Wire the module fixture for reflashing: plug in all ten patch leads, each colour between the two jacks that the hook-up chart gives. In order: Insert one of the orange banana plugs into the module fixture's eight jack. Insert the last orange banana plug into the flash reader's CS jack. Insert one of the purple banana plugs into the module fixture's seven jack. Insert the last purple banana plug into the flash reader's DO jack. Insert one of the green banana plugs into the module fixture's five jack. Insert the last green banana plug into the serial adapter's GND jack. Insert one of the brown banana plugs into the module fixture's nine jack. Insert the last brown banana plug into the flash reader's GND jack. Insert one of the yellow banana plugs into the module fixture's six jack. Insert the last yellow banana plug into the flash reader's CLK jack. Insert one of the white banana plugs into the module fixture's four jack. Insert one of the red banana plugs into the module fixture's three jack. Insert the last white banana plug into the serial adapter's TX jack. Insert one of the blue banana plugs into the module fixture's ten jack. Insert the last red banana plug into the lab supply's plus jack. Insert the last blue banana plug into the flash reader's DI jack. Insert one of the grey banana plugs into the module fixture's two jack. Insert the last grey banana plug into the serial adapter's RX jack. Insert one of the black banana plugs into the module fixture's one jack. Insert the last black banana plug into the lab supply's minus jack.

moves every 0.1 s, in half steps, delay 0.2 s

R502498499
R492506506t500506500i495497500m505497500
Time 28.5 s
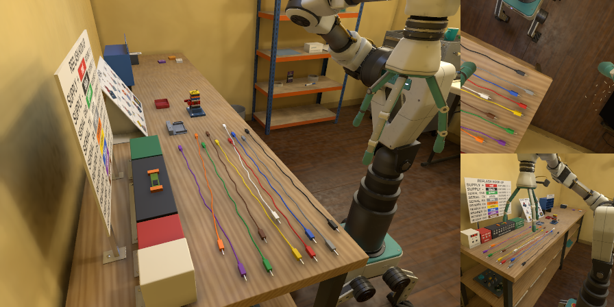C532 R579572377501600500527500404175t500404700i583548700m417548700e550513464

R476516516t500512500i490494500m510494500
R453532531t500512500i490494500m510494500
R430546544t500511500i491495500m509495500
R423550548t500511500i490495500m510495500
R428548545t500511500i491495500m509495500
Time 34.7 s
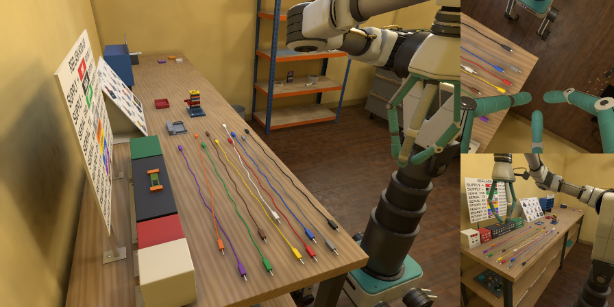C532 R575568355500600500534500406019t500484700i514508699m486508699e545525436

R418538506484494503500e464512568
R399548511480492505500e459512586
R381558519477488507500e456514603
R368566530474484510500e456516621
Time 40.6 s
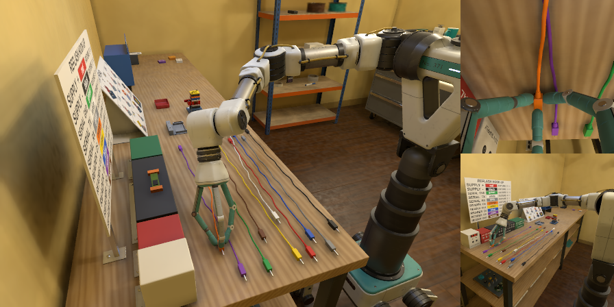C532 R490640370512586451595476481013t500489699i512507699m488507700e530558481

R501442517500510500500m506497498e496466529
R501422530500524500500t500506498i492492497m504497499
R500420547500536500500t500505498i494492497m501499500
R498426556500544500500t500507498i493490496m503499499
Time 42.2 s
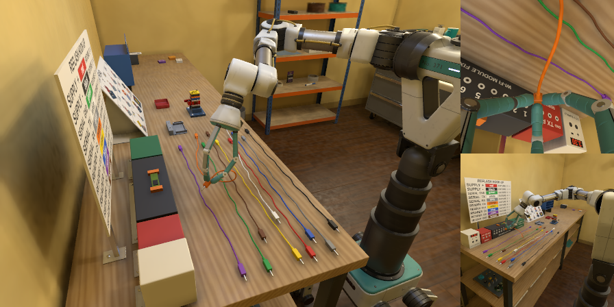C532 R482616405470583453551473418005t500489699i510507699m496502696e538543522

R475508567491550509500i493489496m501499500
R471514565492550511500
R468520559492550511500
R464524555493548512500
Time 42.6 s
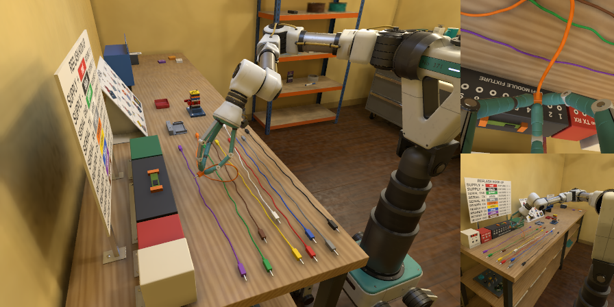C532 R477617417455580460528470409005t500489699i510507699m496502696e541547530

R455536550493546512500e504538505
R443550543493540514500e498542492
R437556530494532512500
R441554515
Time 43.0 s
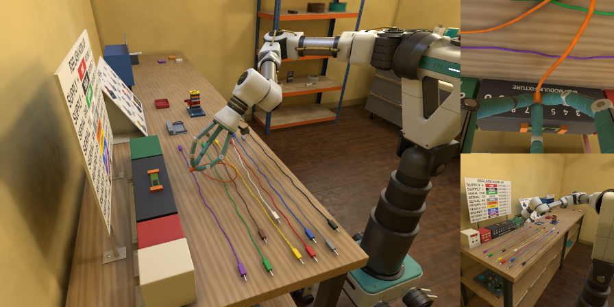C532 R469621427441575471505467406005t500489699i510506699m496502697e543553533

R457540503
R477522498
hold
hold
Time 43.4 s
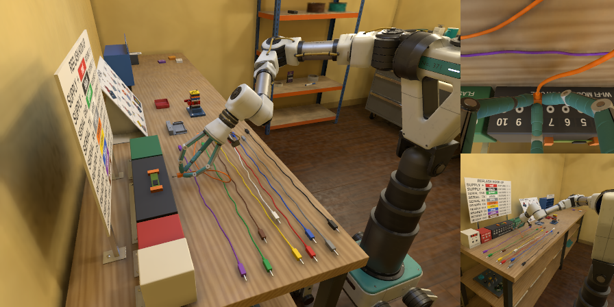C532 R459630430435572476496465406005t500489699i510506699m496502697e542559530

hold
R502498499500502504500
R500498500497502508500
R499498498496502511500
R497498499
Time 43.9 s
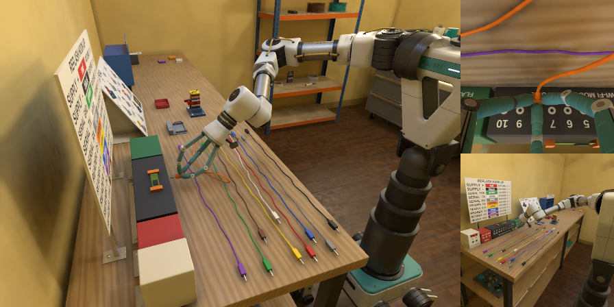C532 R458630430434572476496465406005t500489699i510506699m496502697e542560529

R494496496m500499500
R491496495
R491496495
R491498495
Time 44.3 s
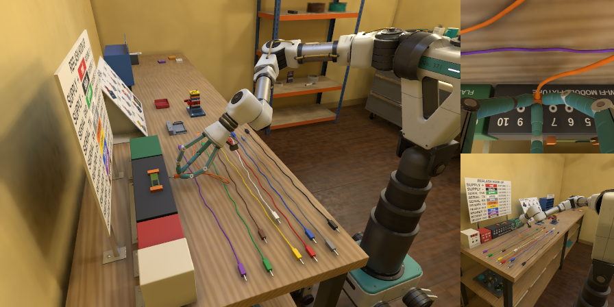C532 R457630430431568476497464407005t500489699i510506699m496502697e542562529

hold
hold
hold
Rt500509497i491489495m502499499
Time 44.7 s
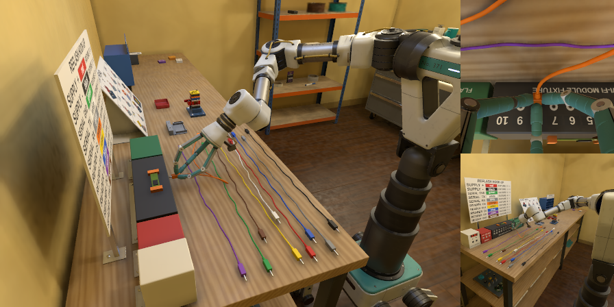C532 R456630429431568476497464407005t500489699i510506699m496501697e542562528

Rt500511496i489488494m503498498
Rt501512496i488487494m505497498
Rt501516493i482483490m512493494
R501498497499500503500t501516494i483483491m511494496
R498498496t501512496i487485493m505497498
R494498496t501513495i486484492m506497498
R488498494t501515495i483483491m508496497
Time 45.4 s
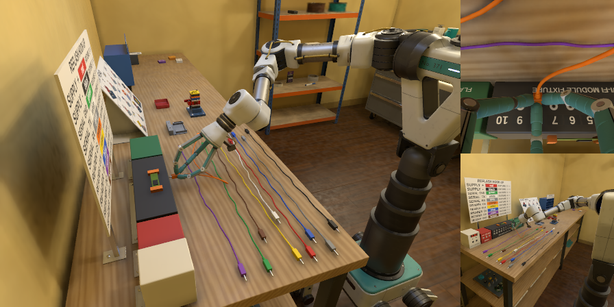C532 R456630429431568476497463407004t500490698i510506699m497501696e542562528

R486498493t501517493i481482489m510495495
R486498493t501518493i480481489m511494496
Rt501518493m510495496
Rt501518493
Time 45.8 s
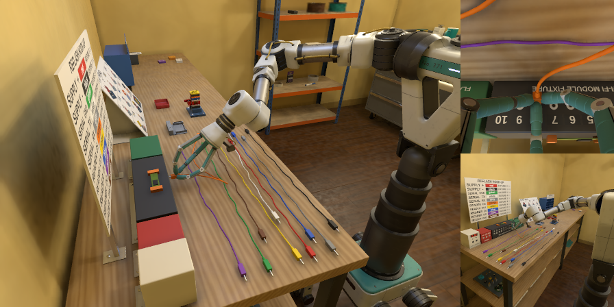C532 R455630429430567475497463407004t500489699i511505699m498500695e541562528

hold
hold
R502500499499500507500t500509497i489491495m504498499
R509502500496502511500t500500501i500500501m500500501
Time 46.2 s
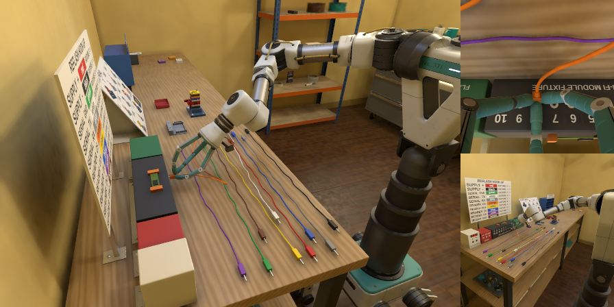C532 R454630429430567475497463407003t500489698i511504699m498500695e541562527

R517504503494502516500t500499500i501500500m499501500
R524504504493500519500i501500500
R526504503493500519500e517522521
R523502502494500516500e515518517
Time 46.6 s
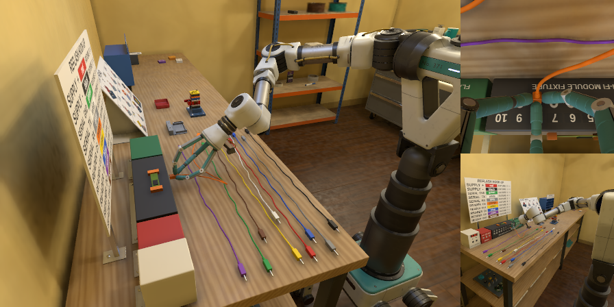C532 R455630429426563475498461408006t500487699i512506699m497500695e542564528

R515498499
R509498500
hold
hold
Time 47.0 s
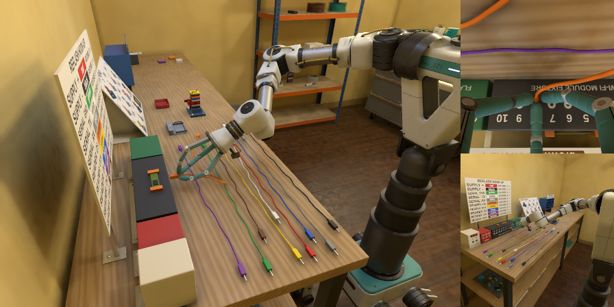C532 R457630429422556473502459409007t500487699i512506699m497501695e544567531

Rt500501500
Rt500501500m497502501
Rt500499501i500501500m494504503
hold
Rt500501500i498500500m497503503
Rt500505500i496498500m501500502
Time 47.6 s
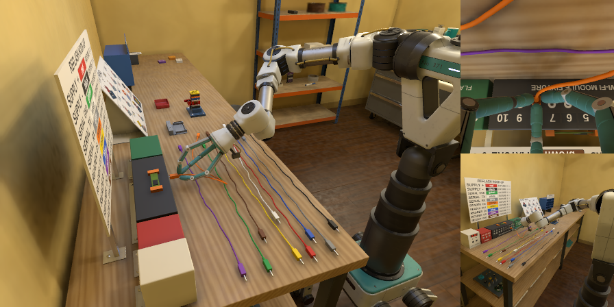C532 R458630429422556473502459409009t500488699i512506699m494503696e545568531

hold
Rt500504500i496498500m503498500
Rt500499500i496498500m504498500
Rt500498500i500501500m504498500
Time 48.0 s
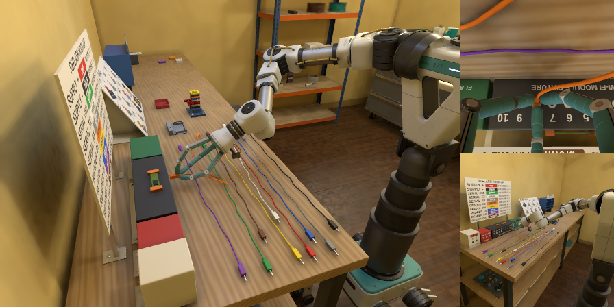C532 R458630429422556473502459409006t500490700i509505699m492504699e545568531

Rt500501500i499500500m501500500
Rt500508498i493496497m506497497
Rt500509497i490494496m508496496
R501498497t500508497m508495496
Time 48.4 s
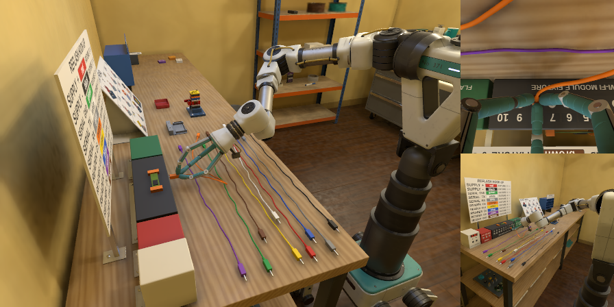C532 R458630429421556473502459409005t500489700i508505700m495503700e545568531

R496498495
R490496494
R488492493
R483490493m506497498
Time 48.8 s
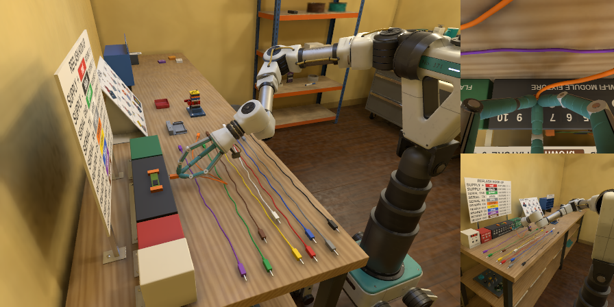C532 R458630429422556473502459409000t500493699i506504699m497502698e545568531

R480490492
R478490491
R477492489
R477492489
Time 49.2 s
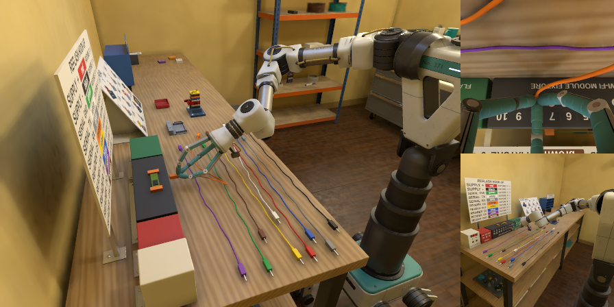C532 R457630429422556473502459409000t500492699i507503699m497501698e544567531

hold
R482494491
R482494491
hold
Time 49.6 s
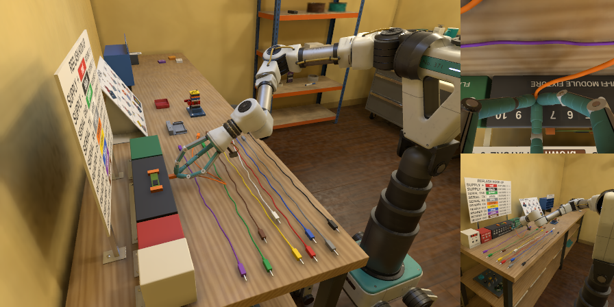C532 R456629429422557474501459409000t500491699i508502699m498501698e544567530

hold
R492494493t500507499i492499498m503499499
R500496496t500502499i498502499m497502500
R504496498t500496500i504506500m490506501
R507494501t500494500i507507501m488507501
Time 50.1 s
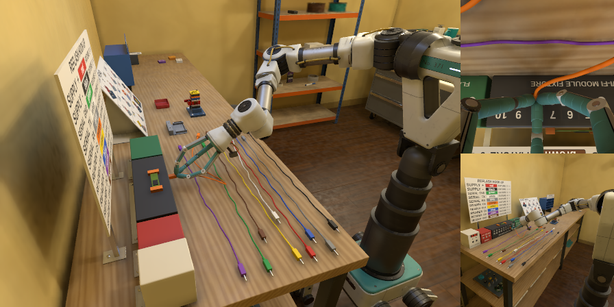C532 R456629428422557474501459409000t500490699i507501698m499501698e543567529

R513478509t500493501i508506502m491505502
R518460520500504500500i504502501m496502501
R520444537501516497500t500499500i501500500
R520442550501530493500t500501500e502470514
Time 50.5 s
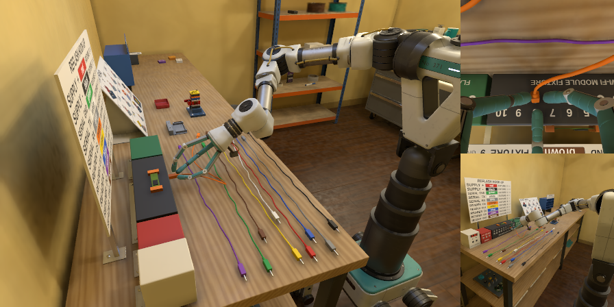C532 R456628429422556473502459409020t500483699i514508699m487508699e544567530

R515450555502540490500e493470499
R512460554502546490500
R510470553504548489500
R507476552502548490500
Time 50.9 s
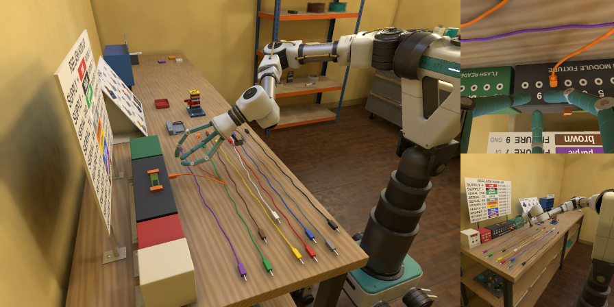C532 R459620438421559486486459410020t500484699i515508699m486508700e545563533

R506478555501548488500
R504482556499550489500
R504484556499550489500
R504488556499550489500e486490476
